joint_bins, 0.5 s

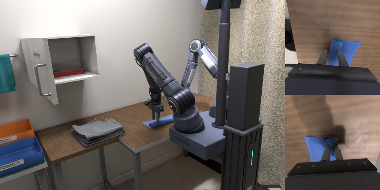R joints -21 51 -13 119 -72 12 -8, 419 -113 24, 20 1 -98, -98 -2 -20, 15. L joints -6 45 9 115 -57 33 -24, 420 108 66, 9 0 -100, 100 4 9, 35. Torso joints 538. Base. Camera -726 942 665, 81 -52 -28, -55 -83 -6

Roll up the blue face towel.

128 128 128 128 128 128 128 28 119 132 116 133 107 112 141 75 128 128 128 128
